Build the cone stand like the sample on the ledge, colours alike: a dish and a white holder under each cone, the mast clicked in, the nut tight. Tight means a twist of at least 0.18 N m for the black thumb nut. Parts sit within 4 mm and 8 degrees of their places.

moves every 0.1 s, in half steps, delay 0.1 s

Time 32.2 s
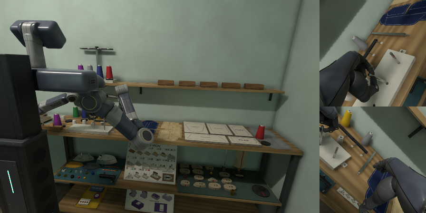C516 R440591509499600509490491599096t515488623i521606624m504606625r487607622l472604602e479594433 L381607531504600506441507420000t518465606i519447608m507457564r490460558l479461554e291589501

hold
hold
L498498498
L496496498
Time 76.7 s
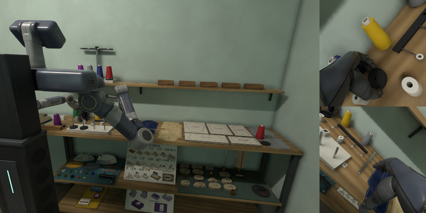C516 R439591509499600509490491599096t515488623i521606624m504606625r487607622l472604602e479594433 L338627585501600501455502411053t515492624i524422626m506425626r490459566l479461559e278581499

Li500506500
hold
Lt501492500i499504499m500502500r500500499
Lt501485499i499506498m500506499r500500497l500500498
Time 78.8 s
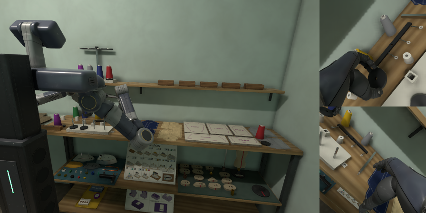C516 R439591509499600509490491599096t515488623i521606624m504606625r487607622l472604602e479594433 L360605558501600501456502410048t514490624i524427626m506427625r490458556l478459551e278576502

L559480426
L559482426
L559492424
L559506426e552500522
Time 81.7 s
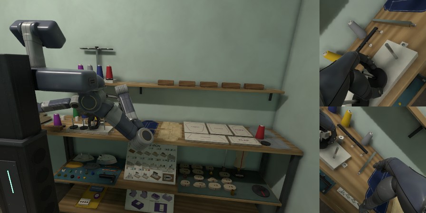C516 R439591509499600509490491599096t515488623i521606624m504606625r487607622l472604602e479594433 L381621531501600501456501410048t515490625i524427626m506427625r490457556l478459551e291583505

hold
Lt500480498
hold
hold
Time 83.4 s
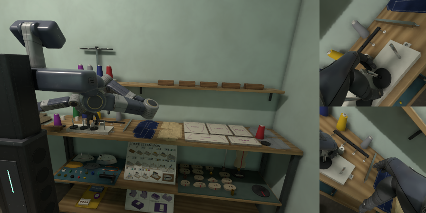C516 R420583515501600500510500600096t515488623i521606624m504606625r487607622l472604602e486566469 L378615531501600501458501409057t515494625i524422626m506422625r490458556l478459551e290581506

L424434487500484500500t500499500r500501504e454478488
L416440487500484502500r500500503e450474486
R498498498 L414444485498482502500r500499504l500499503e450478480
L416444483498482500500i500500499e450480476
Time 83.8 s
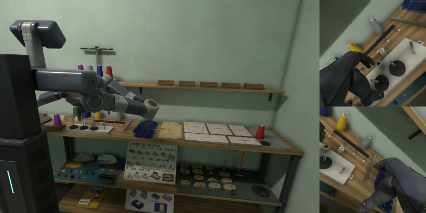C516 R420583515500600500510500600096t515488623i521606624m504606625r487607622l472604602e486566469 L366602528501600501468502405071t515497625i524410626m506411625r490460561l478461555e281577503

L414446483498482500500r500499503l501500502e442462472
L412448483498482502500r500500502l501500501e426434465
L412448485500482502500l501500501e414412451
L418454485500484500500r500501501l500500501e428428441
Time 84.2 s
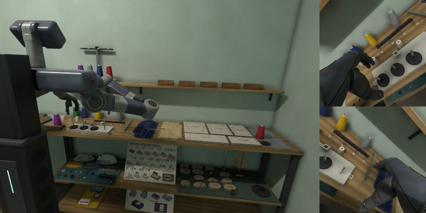C516 R420583514500600500509500600096t515488623i521606624m504606625r487607622l472604602e486566469 L344589525500600500483500401070t515496625i524410625m506411625r490459565l479460558e267568497

L450472490e460464460
L484490496l500501501
L500498500500500502500
L502500500
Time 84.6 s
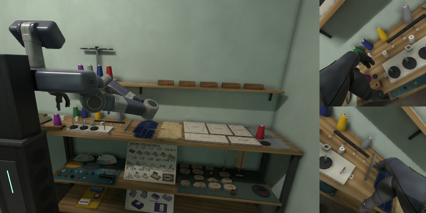C516 R420582514500600500509500600096t515488623i521606624m504606625r487607622l472604602e486566469 L333582523501600501490501401070t515496625i524410625m506411625r490460566l478460559e257558488

hold
hold
hold
L500500496
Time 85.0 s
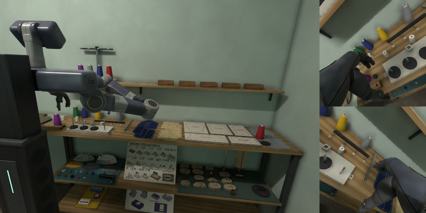C516 R420583514500600500509500600096t515488623i521606624m504606625r487607622l472604602e486566469 L333582523500600501490501400070t515496625i524410625m506411625r490460566l479461560e257558489

R498500498
hold
hold
hold
B501496500
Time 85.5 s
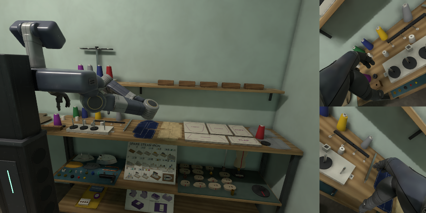C516 R420583514500600500510500600096t515488623i521606624m504606625r487607622l472604602e486566469 L333582523500600501490501400070t515496625i524410625m506411625r490460566l479461560e257558488

B502484499
L504498498 B505468497
B507456496
R516502498 B507450495
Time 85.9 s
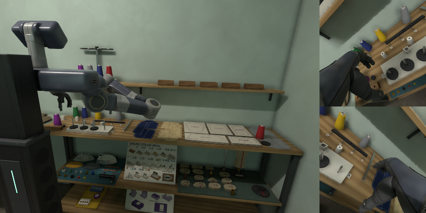C516 R425582515501600500510500600096t515488623i521606624m504606625r487607622l472604602e493566469 L338583523501600501490501401070t515496625i524410625m506411625r490460566l479461560e264558490

B506452495
B506462497
B504478498
B501492498
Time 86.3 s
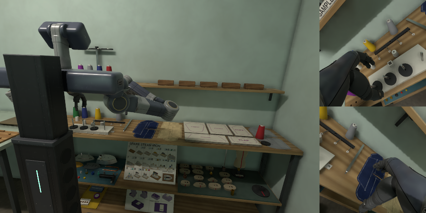C516 R451583515499600500511500599096t515488623i521606624m504606625r487607622l472604602e514566468 L364582524499600501488501401070t515496625i524410625m506411625r490460566l479461560e285558492

B501493494
B503483486
B505469478
B507458470
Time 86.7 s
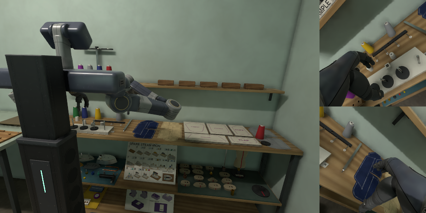C516 R454582514501600500513500599096t515488623i521606624m504606625r487607622l472604602e520566466 L367583525501600501486501401070t515496625i524410625m506411625r490460566l479461560e292558494

B508449464
B509443459
B509439456
B510437454
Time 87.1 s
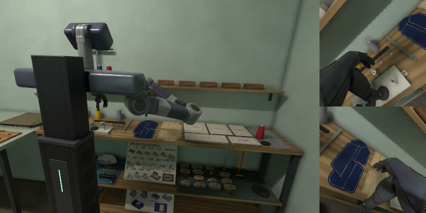C516 R488583508500600500524500597096t515488623i521606624m504606625r487607622l472604602e546566453 L403582528500600501476500403070t515496625i524410625m506411625r490460566l479461560e322558506

B509436454
B509438455
B509442457
B508447461
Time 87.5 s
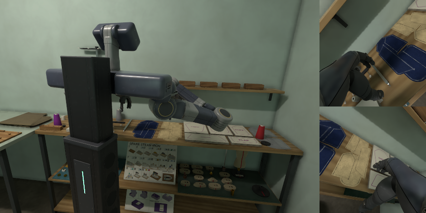C516 R527583494500600500537500593096t515488623i521606624m504606625r487607622l472604602e577566432 L446582526500600501463500407070t515496625i524410625m506411625r490460566l479461560e363558515

B507454467
B506464473
B504474481
B502485489
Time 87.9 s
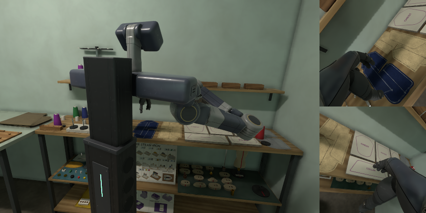C516 R555583480500600500547500588096t515488623i521606624m504606625r487607622l472604602e597566414 L478582521499600501453501412070t515496625i524410625m506411625r490460566l479461560e393558519

B502494495
B505494494
B510485487
B516474479
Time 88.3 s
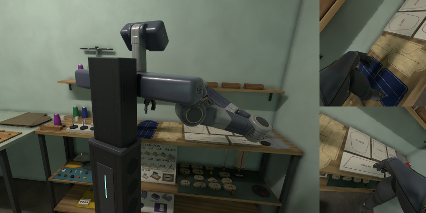C516 R560582477500600500549500587096t515488623i521606624m504606625r487607622l472604602e602566410 L484582520500600501451501413070t515496625i524410625m506411625r490460566l479461560e401558519

L514498496500500502500 B522464471
B526456465
B529451460
B531447457
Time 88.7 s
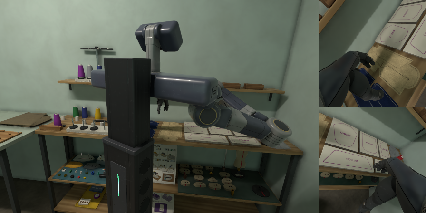C516 R579583471500600500555500584096t515488623i521606624m504606625r487607622l472604602e619566398 L506582519500600500445500417070t515496625i524410625m506411625r490460566l479461560e428558526

B533445455
B533444454
B532445455
B530448457
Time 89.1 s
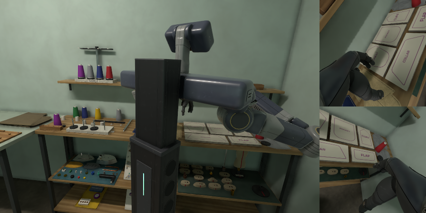C516 R617583455500600500567500574096t515488623i521606624m504606625r487607622l472604602e643566379 L552582513500600500433500426070t515496625i524410625m506411625r490460566l479461560e471558531

B528453461
B525459466
B520466472
B515475479
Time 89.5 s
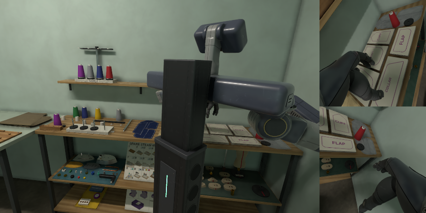C516 R647583437500600500575500566096t515488623i521606624m504606625r487607622l472604602e663566359 L589582502500600501425500434070t515496625i524410625m506411625r490460566l479461560e510558530

B510485487
hold
hold
L494500502
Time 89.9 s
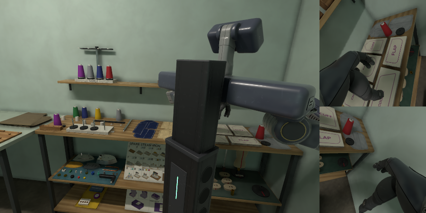C516 R657583429500600500578500562096t515488623i521606624m504606625r487607622l472604602e669566351 L602582497500600501422500438070t515496625i524410625m506411625r490460566l479461560e524558529

hold
hold
hold
hold
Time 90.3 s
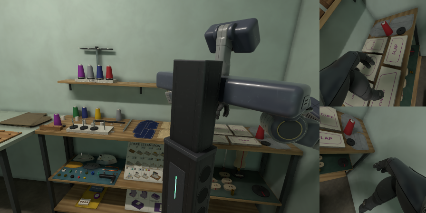C516 R655582430500600500578500563096t515488623i521606624m504606625r487607622l472604602e669566352 L600582498500600500422500438070t515496625i524410625m506411625r490460566l479461560e523558529

hold
hold
hold
Ri501500500r500492501l500499501
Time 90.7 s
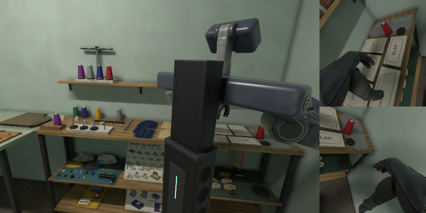C516 R656583430500600500578500563096t515488623i521606624m504606625r487607622l472604602e669566352 L601582498500600500422500438070t515496625i524410625m506411625r490460566l479461560e524558529

Ri502500500m501500500r500462496l502480507
Rm502500500r502437471l505448499
Ri502500500m502500500r502445450l507437472
Rr502472451l505457452
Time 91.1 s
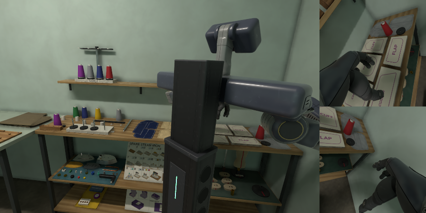C516 R656583430500600500578500563096t515488623i522605624m504606625r487582621l473593607e669566352 L601582498500600500422500438070t515496625i524410625m506411625r490460566l479461560e523558529

Rr501495472
Rl500500481
Rr500501497
R508502522502500500500t500508501i500489501m500492500r500500498l501500498e506484508
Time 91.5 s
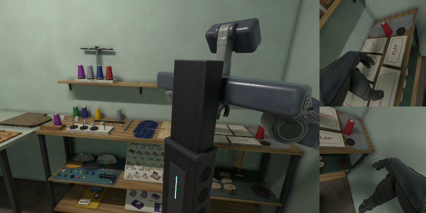C516 R656583430500600500578500563096t515488623i524605624m506606625r490540568l478539562e669566352 L601582498500600500422500438070t515496625i524410625m506411625r490460566l479461560e523558529

R521508562504502502500t500512501i500485501m500488500e516470532
R531512590506504504500t500512501i500486500m500488500e520480554
R535512600508504504500t500512500i500489500m500488500e515496564
R535514600510502504500t500507500i500495500m500489500e507504570
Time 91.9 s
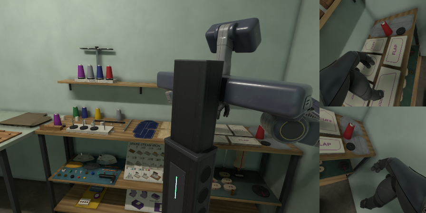C516 R659584439499600502579500562083t515497624i524593626m506597625r490540566l479539560e672562358 L601582498500600501422500438070t515496625i524410625m506411625r490460566l479461560e523558529

R533514598510504504500t500506500i500496500m500495500e505506566
R533512598508504504500t500501500i499500500e499518574
R533512598508504504500t500511500i500495500m500497500r500500499l500500499e495518574
R533516600508504504500t500503500i500499500m500497500e493510570
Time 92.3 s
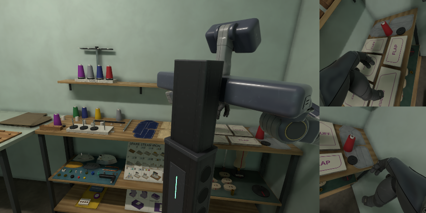C516 R668587464495600508580500559065t515506624i524585625m506587625r490540566l479539560e673563374 L601582498500600501422500438070t515496625i524410625m506411625r490460566l479461560e524558529

R535516600510504504500t500510500i500494500m500494499r500500499e491504568
R535516598510502504500t500498500i500501500m500499500r500500501e487502568
R535516598510502502500m500501500r500500501e483500570
R533516598510504502500e479498574
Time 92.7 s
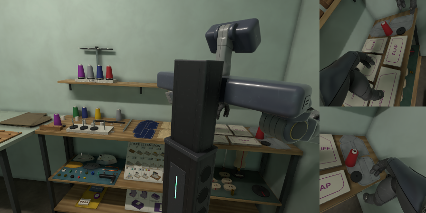C516 R675591486491599513582500558053t515514624i523581625m506582625r490540566l479539559e671564389 L601582498500600500422500438070t515496625i524410625m506411625r490460566l479461560e523558529

R533518598510504504500e475494576
R533522596510504504500t500499500
R529530594508504504500
R521526570506504502500
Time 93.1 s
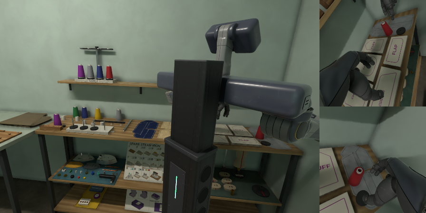C516 R683595508488597519583499556059t515510624i524584625m506584625r490540566l479539559e666562406 L601582498500600500422500438070t515496625i524410625m506411625r490460566l479461560e524558529

R510512532506502500500
hold
hold
hold
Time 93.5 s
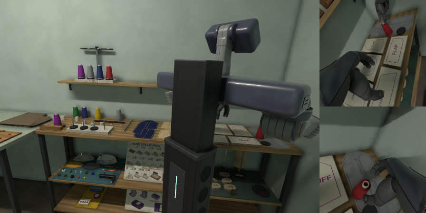C516 R686599518488597522584498554059t515510624i524584625m506585625r490540566l479539559e661562414 L601582498500600500422500438070t515496625i524410625m506411625r490460566l479461560e523558529

R498500498
R498504500t500504500i500496500m500496500
R496528506t500505500i500495500m500495500
R494550510498500500500i500495500
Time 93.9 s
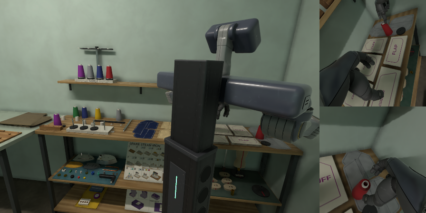C516 R686599518488597523584498554058t515510624i524583625m506584625r490540566l479539559e661563414 L601582498500600500422500438070t515496625i524410625m506411625r490460566l479461560e523558529

R494550508t500504500i500495500m500495500
R494534504t500504500i500495500m500495500
R496516500t500504500i500495500m500495500
Rt500504500i500495500m500495500
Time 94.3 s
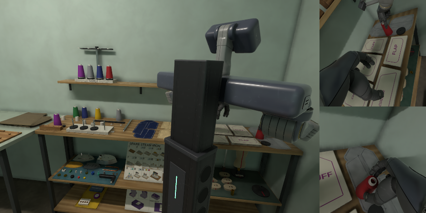C516 R684609520487597522584499554046t515516624i524576625m506577625r490540566l479539559e658567416 L601582498500600500422500438070t515496625i524410625m506411625r490460566l479461560e523558529

Rt500504500i500495500m500495500
Rt500504500i500495500m500495500
Rt500504500i500495500m500495500
Rt500499500i500495500m500495500
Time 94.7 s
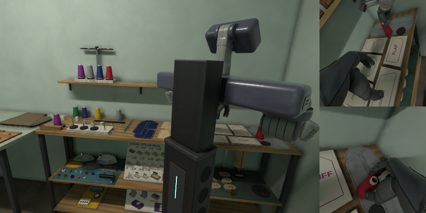C516 R684610520488597522584498554037t515519625i524571625m506572625r490540566l479539559e658567416 L601582498500600500422500438070t515496625i524410625m506411625r490460566l479461560e523558529

Rt500506499i500497499m500498499
Rt501520495i499492497m500493497r500500497l500501498
Rt503533490i498487496m500488495l501500497
Rt503535488i498485495m500485494r500500497l501501497
Ri498483495m500484494r500500497l501501498
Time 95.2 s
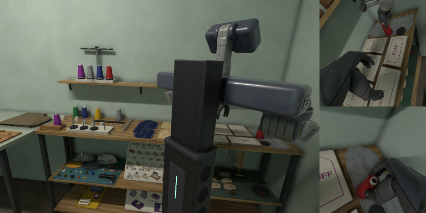C516 R684610521488597522584499554032t515521624i524568625m506569625r490540565l478539558e658567416 L601582498500600500422500438070t515496625i524410625m506411625r490460566l479461560e523558529

Rr500500497l501501498
Rl500500498
Rr500500497l500500498
hold
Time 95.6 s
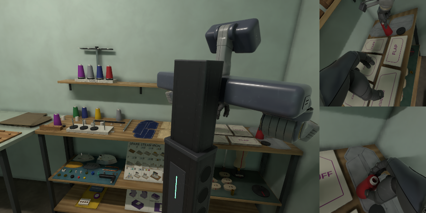C516 R684610521488597522584498554031t515523624i524568625m507569625r490540561l479540555e658567416 L601582498500600500422500438070t515496625i524410625m506411625r490460566l479461560e523558529

Rm499483494r500501497l500501498
R500498496
R502498496
Rt504533488r500501498l500501498
hold
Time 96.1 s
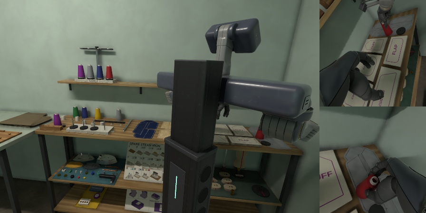C516 R684610520488597522584498554031t515523624i524568625m507569625r490541558l478541552e658567416 L601582498500600500422500438070t515496625i524410625m506411625r490460566l479461560e523558529

hold
R496474486r499502499e510488490
R490452472e520486476
R484442450502498500500e532488454
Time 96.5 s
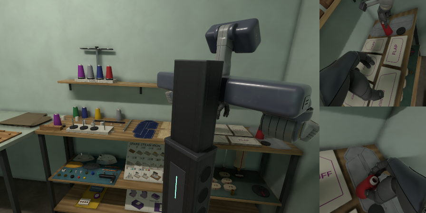C516 R684608520488597522584499554031t515523624i524568625m507570625r490542556l478542551e659566415 L601582498500600500422500438070t515496625i524410625m506411625r490460566l479461560e523558529

R477446428500496502500e537496438
R475452414
R473458412500496502500
R471462410
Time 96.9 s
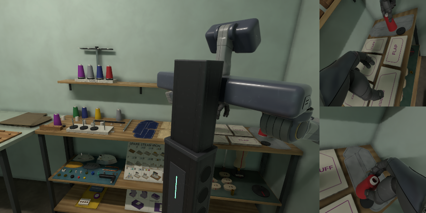C516 R680597506487597522583498556031t515523624i524568625m507570625r489543556l478542551e667565402 L601582498500600500422500438070t515496625i524410625m506411625r490460566l479461560e523558529

R471464410498496500500 L506502498
R471464410e517498432 L540516498500494500500
R471466408498496502500e513498432 L576534501500488500500
R473468408e509502432 L594542501502486500500
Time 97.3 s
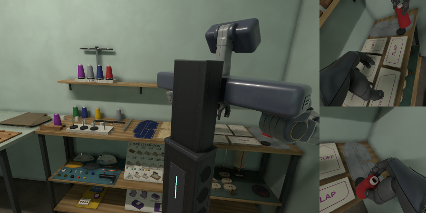C516 R674589487487597522582498557031t515523624i524568625m507570625r489543556l478542551e671567386 L604584498500600500423500436070t515496625i524410625m506411625r490460566l479461560e527558529

R471470408498496502500e505502434 L596542501502486500500
R469468408500496502500e501500432 L594540501502486498500
R469468408500496502500 L594540501500486498500
R469470408 L594542501500486498500
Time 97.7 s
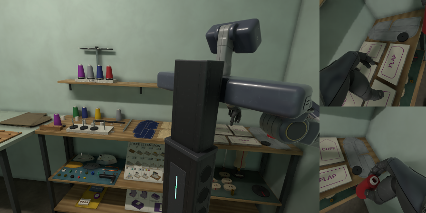C516 R669583469486597521581499559031t515523624i524568625m507570625r489543556l478542551e672567371 L623592499499600501429500430070t515496625i524410625m506411625r490460566l479461560e547559528

R469470408498496502500 L594544503500486498500
R469470408 L592544503502486498500e578510467
R469470410498496502500 L592544503502484498500e576506463
R469472410 L592544503502484498500e574508457
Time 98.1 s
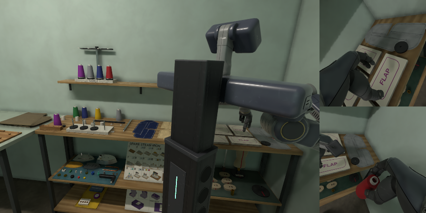C516 R661576447485597521579499561031t515523624i524568625m507570625r489543556l478542551e669569357 L646603499499600501438500422070t515496625i524410625m506411625r490460566l479461560e565562522

R471474414500496500500e477492428 L592544503500486498500e572510449
R480482446e484488448 L592546503500486496500e570512443
R492492482 L590548503500486496500e571512437
R498498500498500502500t505533489m499483493 L588554505500486498500e571510427
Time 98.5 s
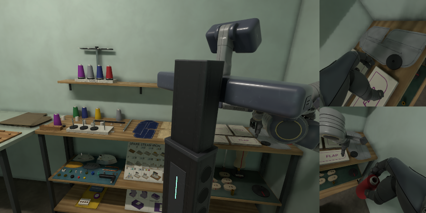C516 R656571430485597521578499563031t515523624i524568625m507570625r489543556l478542551e665568343 L667613500500600501447501415070t515496625i524410625m506411625r490460566l479461560e581563512

L578554507500486498500
L546532502
L512508500
hold
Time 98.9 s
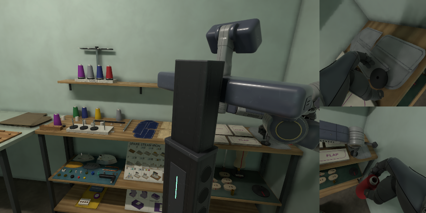C516 R656571430484597520578500563031t517523624i524568625m506569625r489543556l478542551e665567343 L683624500500600501454501411070t515495625i524410625m506411625r490460566l479461560e594565497

hold
hold
hold
R498498502
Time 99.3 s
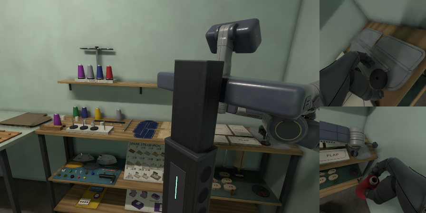C516 R656571430484597520578500563031t517523624i524568625m506569625r489543556l478542551e665567343 L683624501501600501454501411070t515495625i524410625m506411625r490460566l479461560e594565497

Rt502533488
R496498502
hold
hold
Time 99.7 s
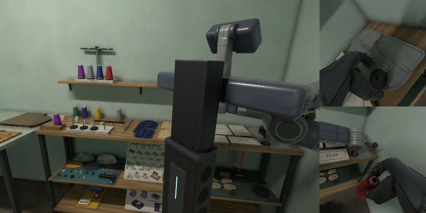C516 R656571430484597520578500562031t517523624i524568625m506569625r489543556l478542551e665567343 L683624500501600501454501411070t515495625i524410625m506411625r490460566l479461560e594565497

L496512502502498500500t500496500i500506501m500505500
L496522504
L496518502t500496500i500506500m500505500
Lt500496500i500504500m500505500
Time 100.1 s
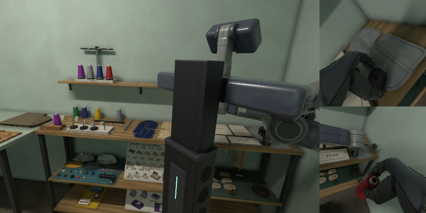C516 R656571430484597520578500563031t517523624i524568625m506569625r489543556l478542551e665567343 L683626501501600502455502411066t515494625i524413625m506413625r490460566l479461560e594567497

Li500504500m500505500
Lt500496500i500505500m500505500
Lt500496500i500505500m500505500
Lt500495500i500505500m500505500
